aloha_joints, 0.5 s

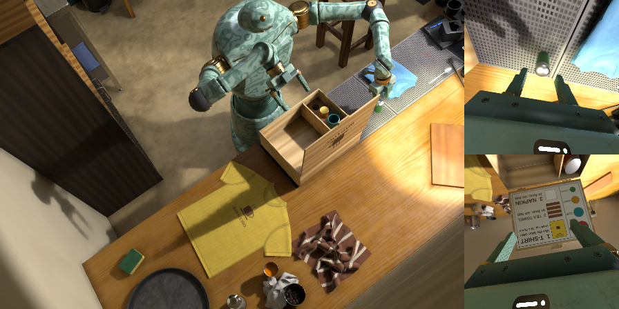R joints 144 37 -84 117 -128 108 -140, 500 -113 398, 74 9 -67, -11 99 1, 109. L joints 113 50 -100 92 -120 93 -166, 603 297 100, 20 0 -98, 0 100 0, 55. Torso joints 221. Base. Camera 1142 -649 1650, -43 15 -89, 58 80 -15
[1.965, 0.877, -1.751, 1.600, -2.087, 1.615, -2.897, 0.50, 2.514, 0.652, -1.463, 2.038, -2.238, 1.893, -2.439, 0.99, 0.221, 0.000, 0.000, 0.000]

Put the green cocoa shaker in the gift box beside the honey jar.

[1.896, 0.877, -1.755, 1.604, -2.109, 1.540, -2.851, 0.50, 2.514, 0.652, -1.463, 2.038, -2.238, 1.893, -2.438, 0.99, 0.221, 0.000, 0.000, 0.000]
